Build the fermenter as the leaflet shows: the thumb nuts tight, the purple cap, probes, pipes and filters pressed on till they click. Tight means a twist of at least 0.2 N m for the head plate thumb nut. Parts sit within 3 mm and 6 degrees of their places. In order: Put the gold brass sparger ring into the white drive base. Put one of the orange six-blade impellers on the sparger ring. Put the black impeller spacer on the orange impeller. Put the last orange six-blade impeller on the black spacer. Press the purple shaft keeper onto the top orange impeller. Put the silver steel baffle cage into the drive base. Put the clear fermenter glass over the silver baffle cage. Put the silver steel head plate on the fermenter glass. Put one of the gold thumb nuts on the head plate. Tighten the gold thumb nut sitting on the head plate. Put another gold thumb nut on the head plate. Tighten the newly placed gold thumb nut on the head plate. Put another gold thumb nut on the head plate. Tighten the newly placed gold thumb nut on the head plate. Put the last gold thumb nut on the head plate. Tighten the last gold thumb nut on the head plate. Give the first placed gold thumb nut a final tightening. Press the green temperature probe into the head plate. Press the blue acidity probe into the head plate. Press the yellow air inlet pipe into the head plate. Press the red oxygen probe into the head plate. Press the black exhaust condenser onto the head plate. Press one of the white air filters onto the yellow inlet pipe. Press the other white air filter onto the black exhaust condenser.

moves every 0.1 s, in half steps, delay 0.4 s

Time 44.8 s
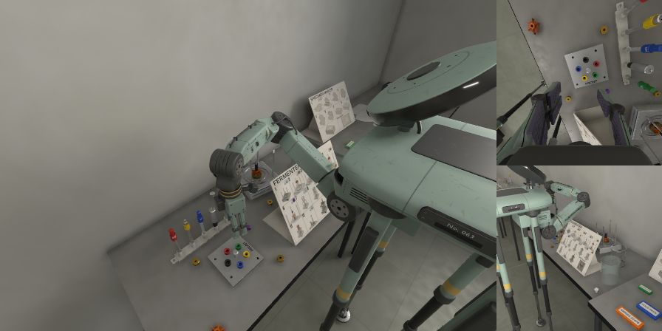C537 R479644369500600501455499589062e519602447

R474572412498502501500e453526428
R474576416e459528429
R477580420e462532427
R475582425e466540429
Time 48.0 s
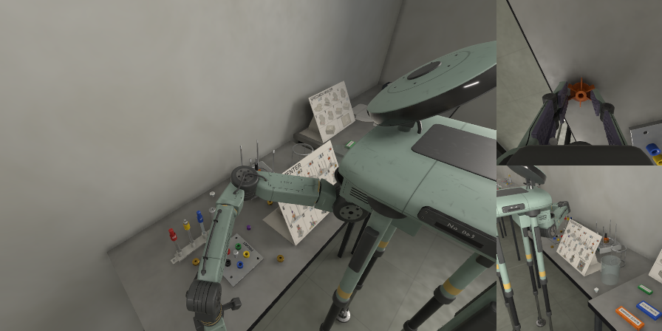C537 R465701315500600500459500591040e488627402

R500488500
R499472503
R503442515
R506420532e513456532
R510414553500498500500e521448551
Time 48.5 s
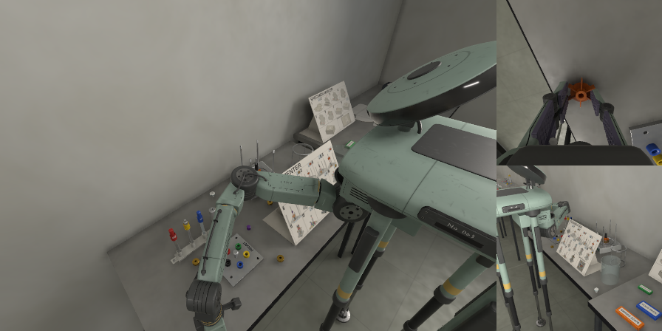C537 R465701315500600500459500591039e488627402

R515424574
R517438589
R521448594
R520456597e544474586
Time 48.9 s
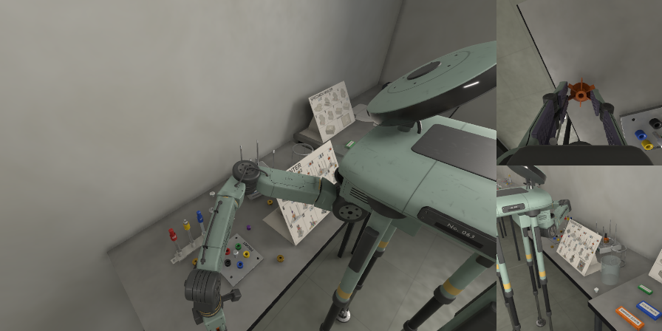C537 R465690318500600500459500591039e490622406

R522458603502498499500e552476588
R522464603e557484587
R522470603e559492583
R521470606e564494580
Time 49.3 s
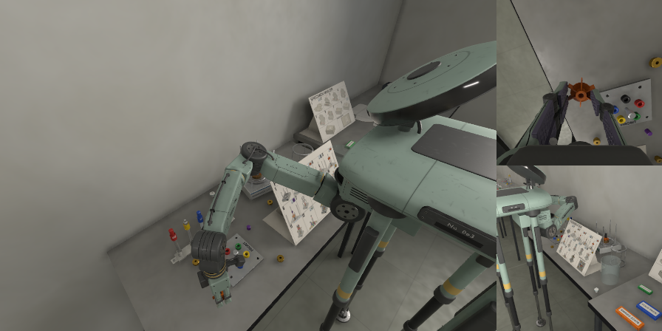C537 R469676336499600499458500591039e497614422

R522470607502498499500e570498579
R521470606e573502572
R521468606e575506568
R521468606e578504561
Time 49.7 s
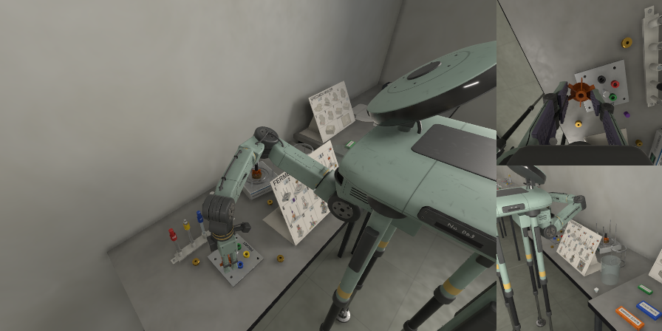C537 R474667358499600500457500590039e509610442

R519468607e579506556
R519470607501498497500e578512550
R521470606e576512544
R521468606502498499500e576514539
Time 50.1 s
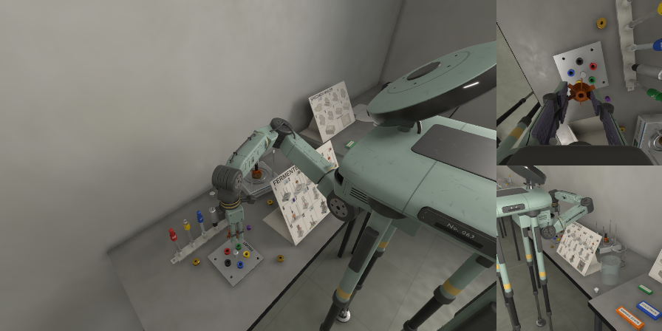C537 R478661380499600500456500590039e524611458

R521468606e583492529
R519470607e590478520
R518468605e579486515
R520468604500498500500e573486510
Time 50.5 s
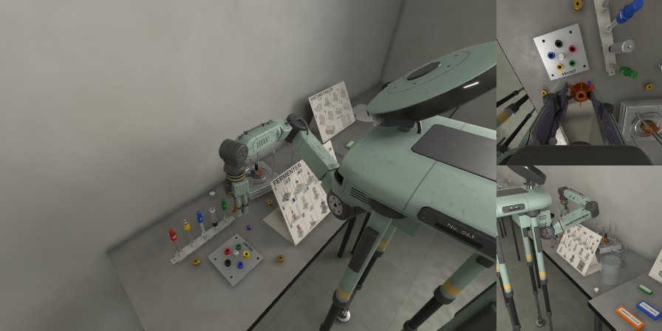C537 R483654403500600500455500590039e542613469

R519470607e572478504
R521472606e562488503
R521476606e548504504
R520480608502498499500e549492499
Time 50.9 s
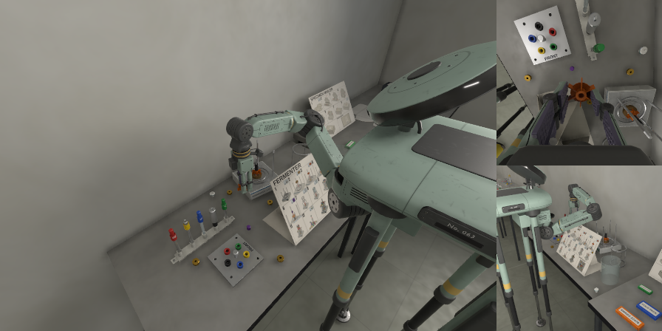C537 R487647425500600500455500589039e559611474

R521484610e546482494
R524490606503496501500e538492497
R523496609e530508502
R524506606502496499500e524512504
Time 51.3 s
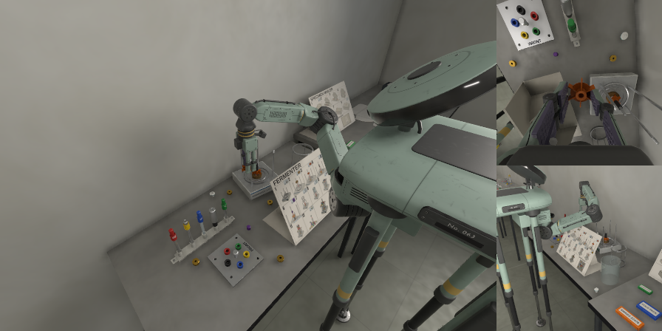C537 R491641448500600499454501589039e573609475

R524510603502496499500e521492496
R519514588e520490494
R514514565501498502500e513500498
R507510533
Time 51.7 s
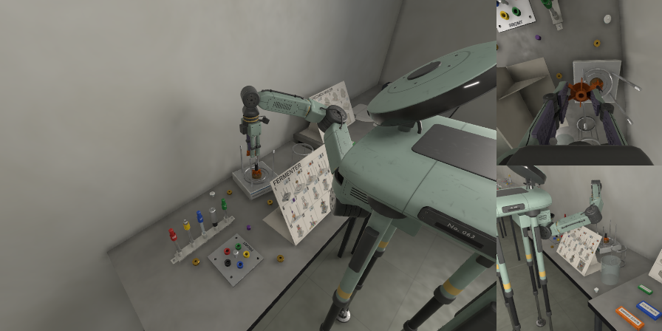C537 R496638472500600500452500588039e581608475

hold
hold
hold
hold
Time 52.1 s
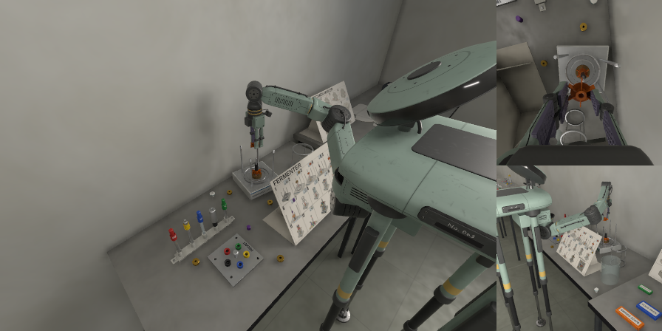C537 R501641490500600499450501586039e585608474

hold
R498530501500496500500
R498562501500494500500
R500580500500496500500e512538511
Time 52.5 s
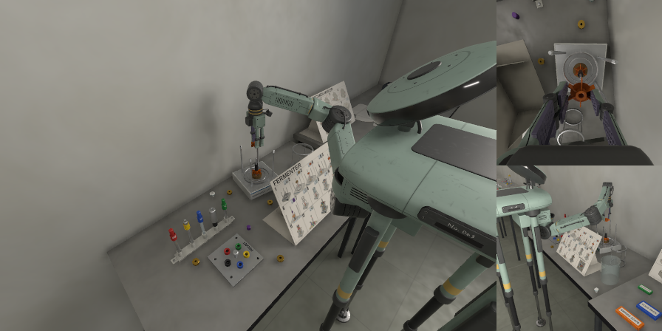C537 R501641492500600500450500586039e585609474

R500576500500498500500e517534508
R500558500
R500538500
R500520500
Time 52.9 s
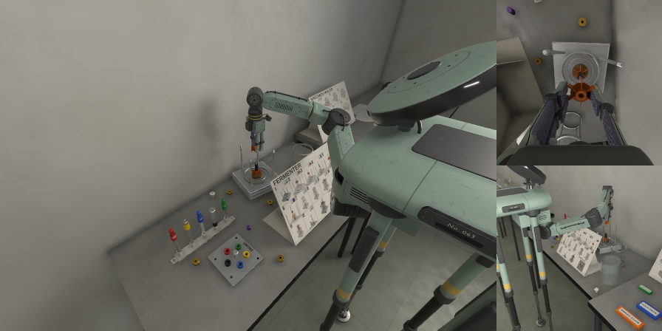C537 R501650492500600500447500585039e586612476

hold
hold
hold
R500518500
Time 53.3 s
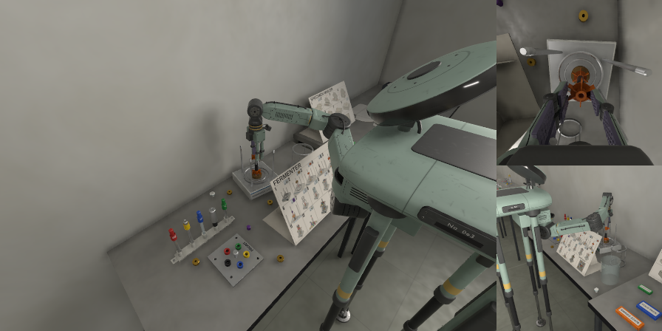C537 R501661492500600500447500585039e588618477

R500534500
R500536500
R500526500
R500514500e504500499
hold
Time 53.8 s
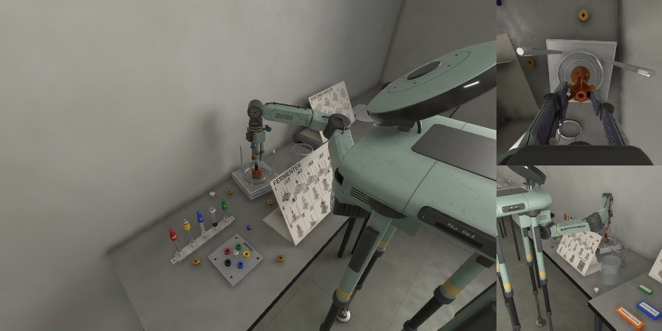C537 R501663492500600500447500585039e588620477

hold
hold
R500500500500500500523
hold
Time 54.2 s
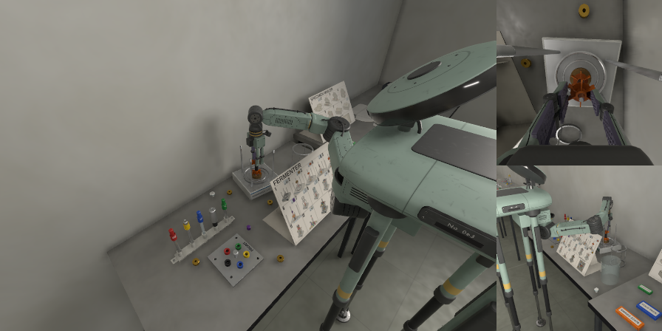C537 R501669492500600500447500585039e589622478

hold
hold
hold
hold
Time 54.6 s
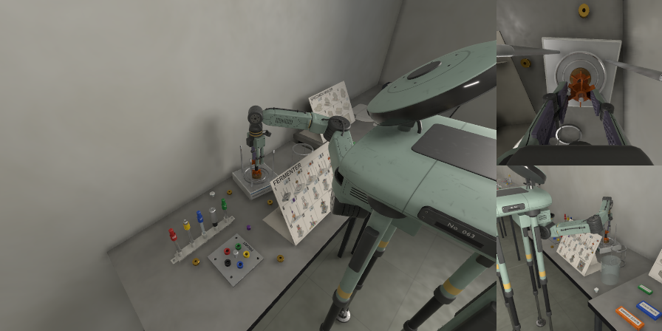C537 R501669492500600500447500585041e589622478

R500490500
R500476500
R501452490
R500430471
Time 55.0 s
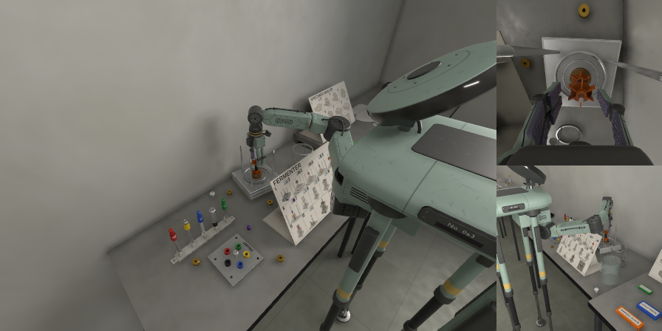C537 R501669492500600500447500585062e589622478

R498416449500500500474e494452487
R496420431e493450485
R494432418e491456487
R493448409e488464489
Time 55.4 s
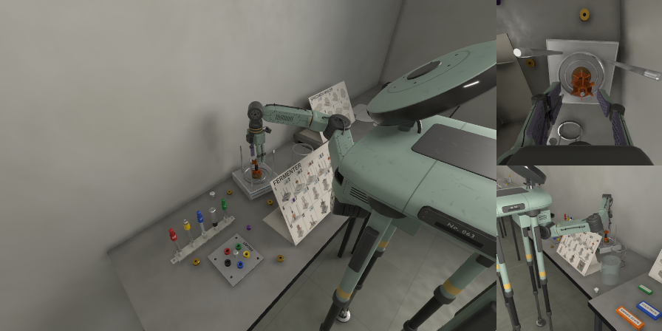C537 R501661490500600500447500585062e589620477

R490468399e482470490
R486492397e477480494
R481516398e472488497
R479536402e467494500
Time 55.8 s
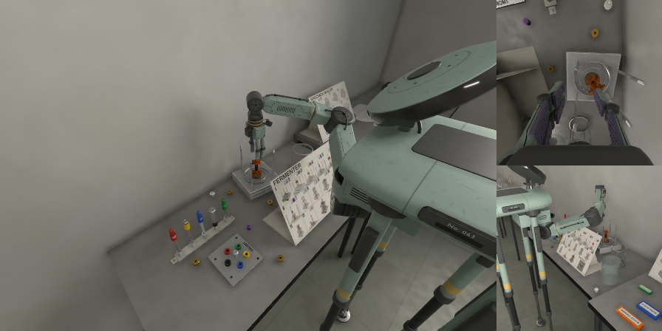C537 R500645475500600500447500585047e587610475

R478552404497500499500e462502503
R479564409e457508504
R480570418497500499500e456512505
R480576425496500498500e451516506
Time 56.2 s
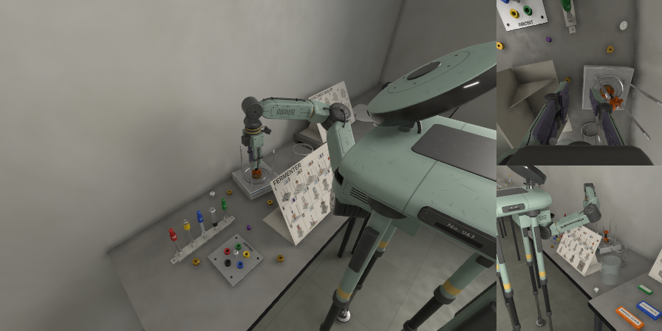C537 R497645453500600501447500585036e583605473

R483580430494500499500e451522506
R484586434493500497500e449530507
R487592439493500497500e449536507
R488594448493500497500e455542508
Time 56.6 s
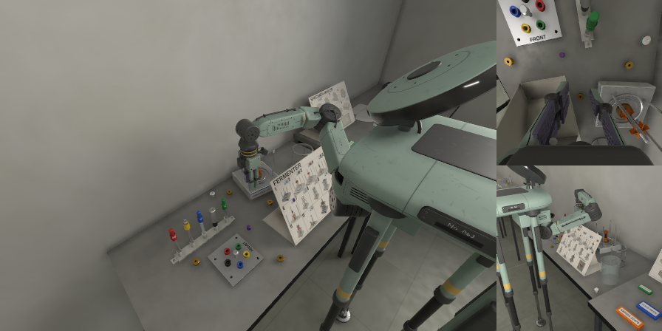C537 R493659434501600500447501585036e574606474

R492588458492500498500e460542505
R494570473493500497500e472536504
R498546482e483526504
R500518493e494512502
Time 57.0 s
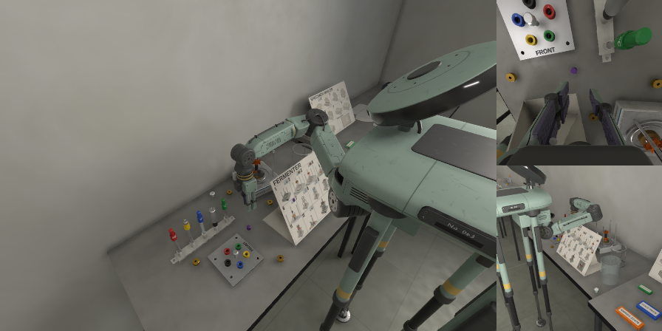C537 R489678421504600496447505585036e563611475

R499502498498500501500e501504502
Re503500501
R501500502
Re501482494
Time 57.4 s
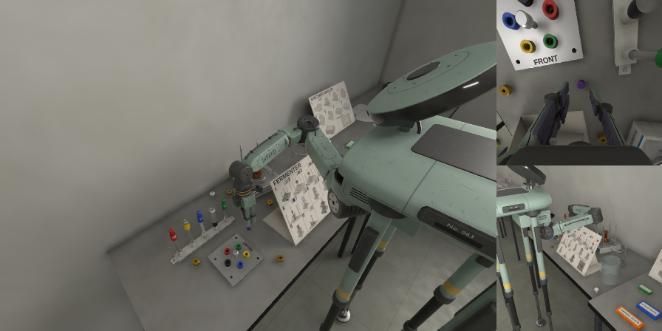C537 R488691415506600492447510584036e556619475

R500500500e501454487
Re499436479
Re501432476
Re499434472
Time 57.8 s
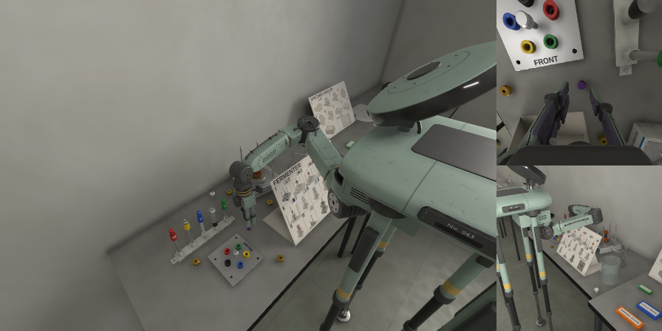C537 R488691415505599491447510584036e556619476

Re496438469
Re498450475
hold
hold
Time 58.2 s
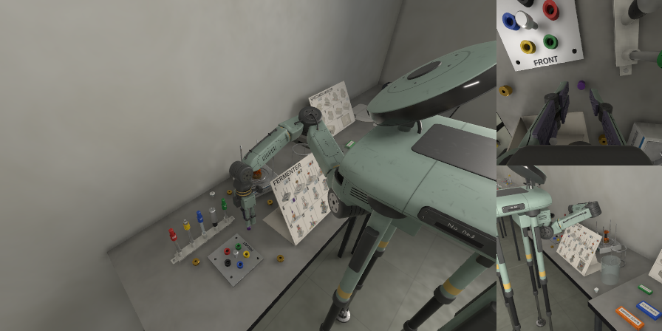C537 R488691415505600492447510584036e556607472

hold
hold
R502526503e496536517
R503552505e493572533
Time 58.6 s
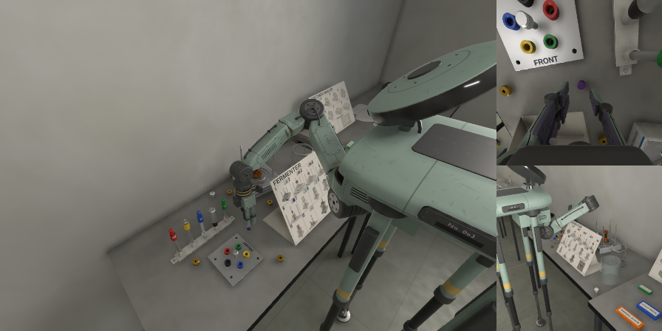C537 R488691415505600492447510584036e556597467

R502562503e491584534
R501552502e492570524
R502530499e497542514
R500510500
